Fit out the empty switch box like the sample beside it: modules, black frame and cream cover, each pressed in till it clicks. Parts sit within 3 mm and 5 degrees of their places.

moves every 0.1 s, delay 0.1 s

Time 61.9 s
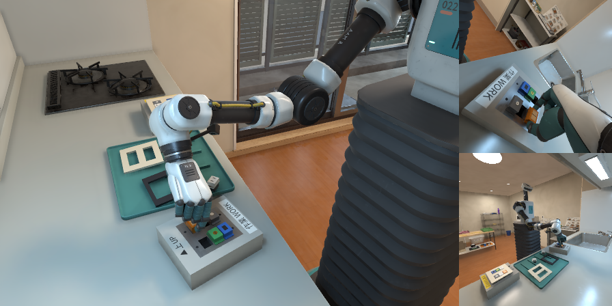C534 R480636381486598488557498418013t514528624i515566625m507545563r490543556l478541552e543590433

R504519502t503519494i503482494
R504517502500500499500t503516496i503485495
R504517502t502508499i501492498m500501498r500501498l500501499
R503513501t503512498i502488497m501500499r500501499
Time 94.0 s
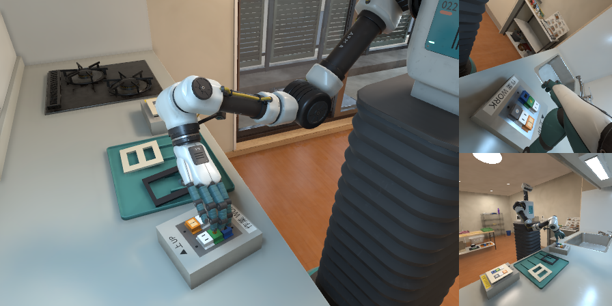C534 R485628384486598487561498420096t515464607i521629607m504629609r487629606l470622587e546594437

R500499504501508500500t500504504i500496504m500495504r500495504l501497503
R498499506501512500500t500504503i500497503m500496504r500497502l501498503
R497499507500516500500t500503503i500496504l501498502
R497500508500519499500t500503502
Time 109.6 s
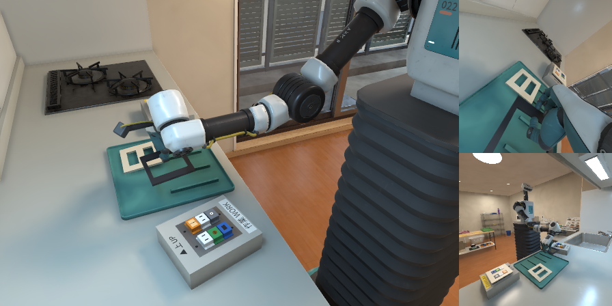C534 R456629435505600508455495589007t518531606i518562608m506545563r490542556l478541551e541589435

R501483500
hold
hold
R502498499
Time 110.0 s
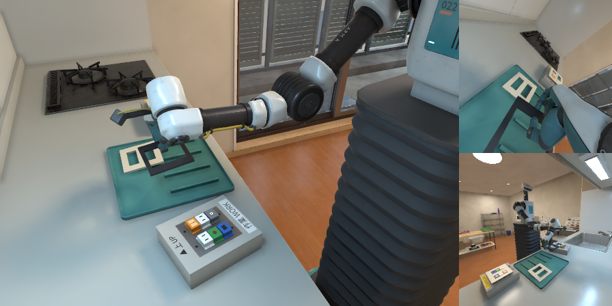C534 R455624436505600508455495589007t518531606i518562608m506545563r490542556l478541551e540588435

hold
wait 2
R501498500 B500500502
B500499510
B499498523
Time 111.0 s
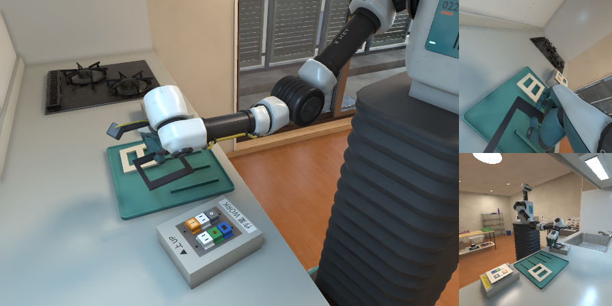C534 R455624419504600509446495584007t518531606i518562608m506545563r490542556l478541551e539588427

B498494571
B498494573
B498494570
B499495564
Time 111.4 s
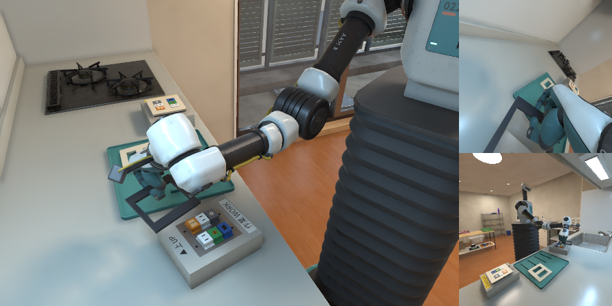C534 R458624387502600509430495571007t518531606i518562608m506545563r490542556l478541551e539588413

B499495555
B499496544
R501498501499500500500 B499497530
B499499516
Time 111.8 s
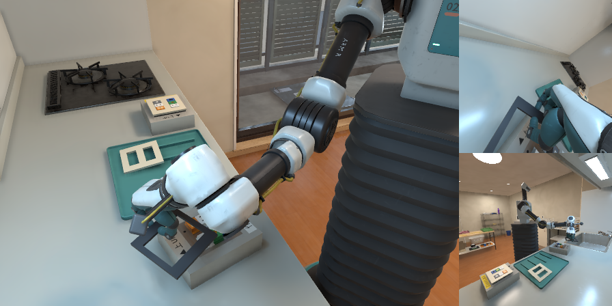C534 R466624362501600510419495558007t518531606i518562608m506545563r490542556l478541551e542588401

R502498501
hold
hold
hold
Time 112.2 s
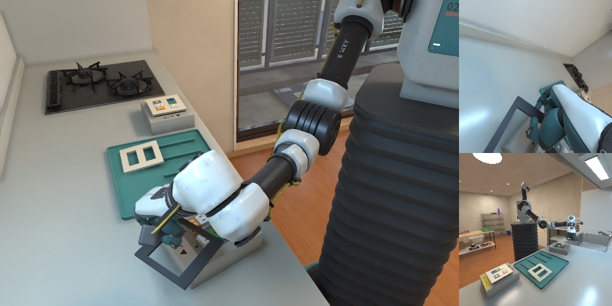C534 R468624359500600509417495556007t518531606i518562608m506545563r490542556l478541551e542588400

hold
hold
hold
hold
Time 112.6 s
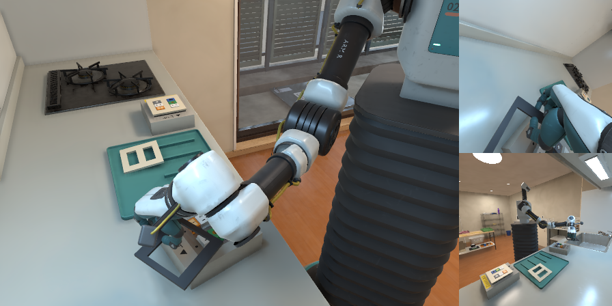C534 R468624358501600509417496556007t518531606i518562608m506545563r490542556l478541551e542588400

R503498502500497500500
R504499503500494500500
R505500505499491500500
R505500507499488500500
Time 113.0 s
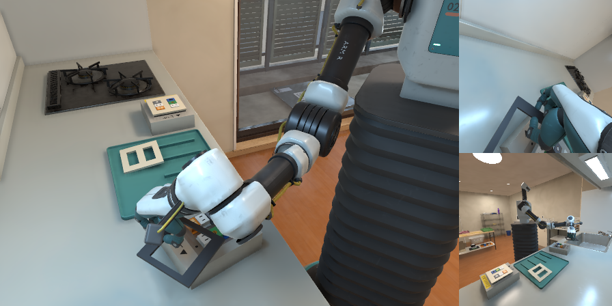C534 R469624359500600509414496551007t518531606i518562608m506545563r490542556l478541551e543590401

R506500508499484500500
R507500509498482500500
R508501509498482500500
R508501510499481500500
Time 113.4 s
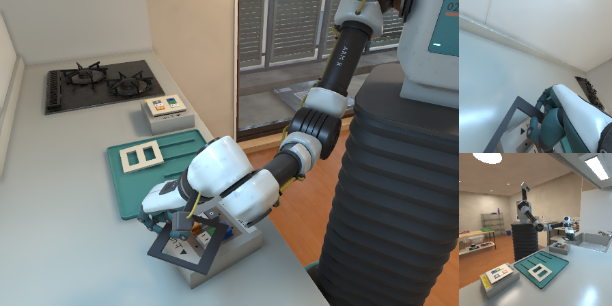C534 R471625362499600506405497531007t518531606i518562608m506545563r490542556l478541551e546597409

R507500509499481500500
R507501509499481500500
R508501509498482499500
R507502510498482499500
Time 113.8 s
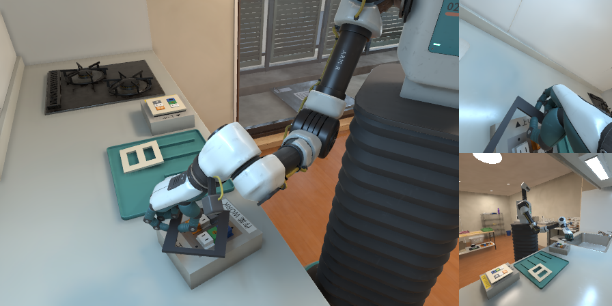C534 R473626366497600505400497504007t518531606i518562608m506545563r490542556l478541551e549603419

R507502510499481499500
R507503509499481499500
R507503508499481499500
R506504508499482499500
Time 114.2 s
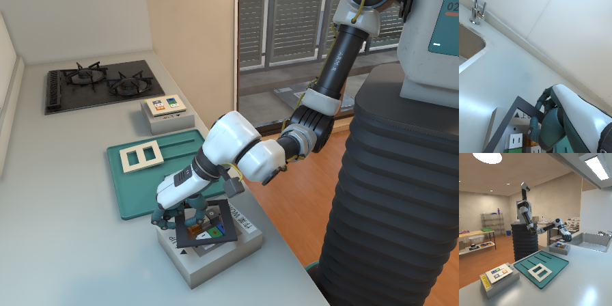C534 R476628369498600502402499478007t518531606i518562608m506545563r490542556l478541551e549607430

R506505507499482499500
R505506506499482499500
R504507504499483499500
R503507503499486499500
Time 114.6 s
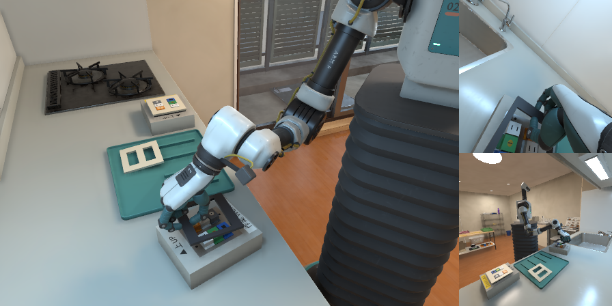C534 R478631372499600501411499454007t518531606i518562608m506545563r490542556l478541551e547608442

R502507502499490499500
R502507501499494500500
R501506500500497500500t499503499i501493497
R501504500
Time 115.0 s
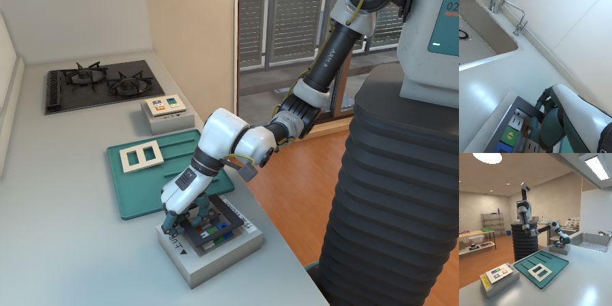C534 R478634373499600499418499443007t518531606i518562608m506545563r490542556l478541551e545608448

R501501500
hold
hold
hold
R501498499501501498500
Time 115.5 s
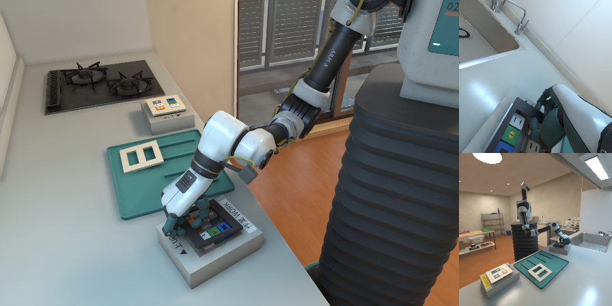C534 R478635373500600500418500442007t517531607i518561608m506545563r490542556l478541551e545608448

R501499499503501496500
R500499499505502494500
R500499499506502493500
R501499499505502494500
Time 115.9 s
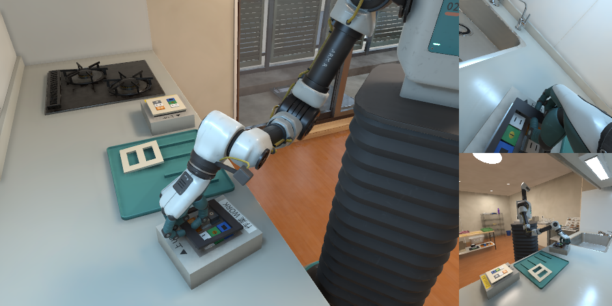C534 R478635373506600504417508444007t517531607i518561608m506545563r490542556l478541551e544607446

R502501500503502496500
R502501500502501498500
R502501501
R502500501t501504497i501495498
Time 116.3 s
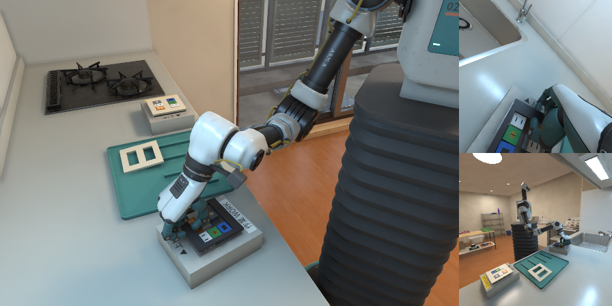C534 R479636373512599509417515446007t517531607i518560607m506545563r490542556l478541551e542606442

hold
hold
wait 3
R501499499
hold
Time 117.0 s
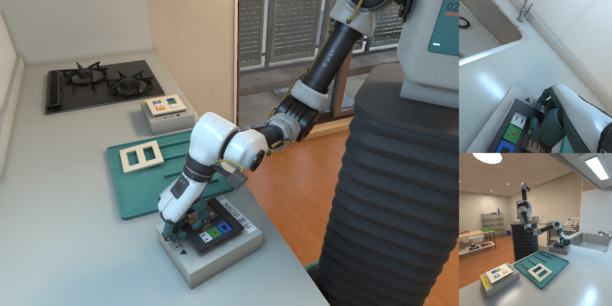C534 R479637373512599509417515446007t517531607i519561608m506545563r490542556l478541551e542606442

hold
hold
R501500499499502495500
R500502499499504490500
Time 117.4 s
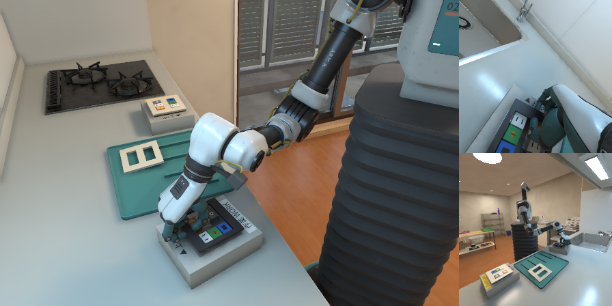C534 R479637373512599509417515446007t517531607i519561608m506545563r490542556l478541551e542606442

R499501500499504491500
hold
hold
hold
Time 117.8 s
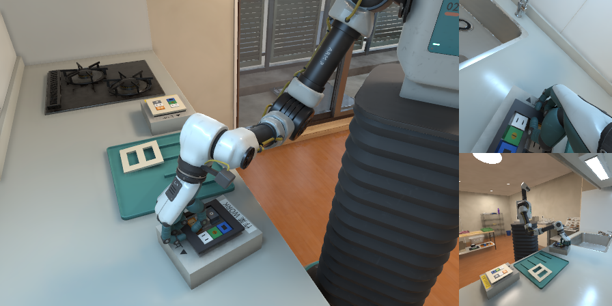C534 R479638373523597507417523450007t517531607i519560608m506545563r490542556l478541551e539605441

R501499500500500499500
R501500500500501498500
R501500500500501498500
R501500500
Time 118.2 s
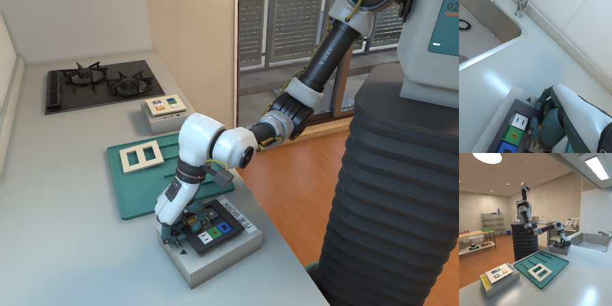C534 R479638373524597507417524450007t517531607i519560608m506545563r490542556l478541551e539604441

R501501500
R501503500
R501505500
R501505500
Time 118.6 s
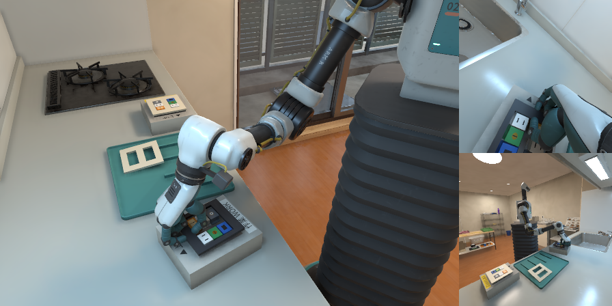C534 R479639373525597507417525450007t517531607i519561608m506545563r490542556l478541551e538604441

R501503500
hold
hold
R501491500
